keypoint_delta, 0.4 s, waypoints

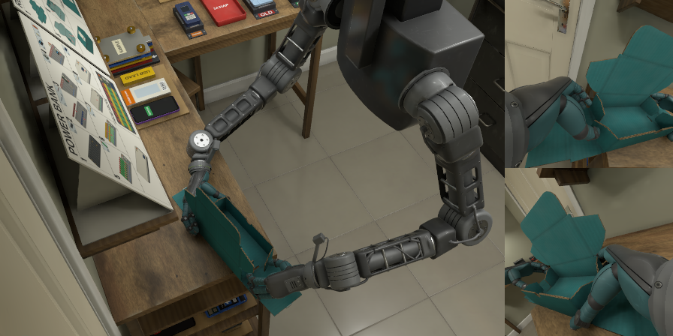R -101 1282 799, 58 44 -68, -71 -14 -69, 96, tips 15 -19 119, 21 112 121, 4 113 122, -13 108 121. L 28 1269 636, -49 65 59, 77 1 63, 49, tips 15 -15 124, 21 -79 125, 4 -79 125, -12 -79 122. Base. Camera 2110, 0 80 60, 100 0 0

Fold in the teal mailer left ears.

R500500500501500501501499501t500501500i500498501m500499500r500500500 L477509528497485512490485507t500501500i500501500m500500500r500499500 B500500500
